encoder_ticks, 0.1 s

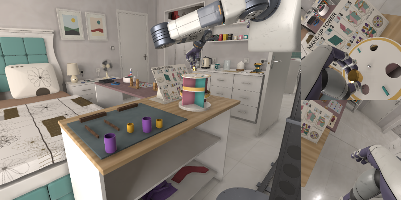R joints 107 96 -66 129 -86 92 -146, 370 -390 542, 0 0 -100, 100 0 0, 96, tips 15 -12 123, 21 106 124, 4 106 125, -13 107 122, -28 104 102. L joints 68 37 -81 123 39 -82 70, 487 58 286, -1 -1 -100, -97 25 0, 21, tips 17 -28 124, 26 -64 125, 8 -64 125, -10 -43 56, -22 -42 51. Torso joints 857. Base. Camera -324 876 403, 82 -49 -29, -51 -86 -3
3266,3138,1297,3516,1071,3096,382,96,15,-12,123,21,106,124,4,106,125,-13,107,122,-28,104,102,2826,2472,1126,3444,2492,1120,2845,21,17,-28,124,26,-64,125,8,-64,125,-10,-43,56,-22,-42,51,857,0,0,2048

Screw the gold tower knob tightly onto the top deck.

3267,3138,1298,3517,1072,3096,384,96,15,-12,123,21,106,124,4,106,125,-13,107,122,-28,104,102,2824,2391,1116,3376,2458,1090,2886,5,23,-67,106,20,-43,116,6,-45,116,-11,-42,56,-22,-42,51,857,0,0,2048
